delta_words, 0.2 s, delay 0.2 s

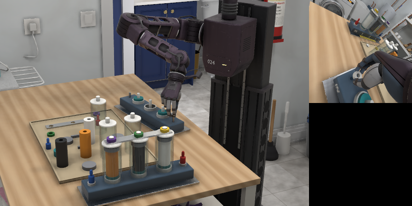R 78 766 1760, 0 100 0, -38 0 -92, 16, tips 11 24 104, 20 51 105, 5 54 106, -8 36 47, -18 35 43. Base. Camera 847, 0 38 92, 100 -1 0

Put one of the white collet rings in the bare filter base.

R right 1 down 6 near 1 close 15t501509497i499494498m500496498r500499501l500500500
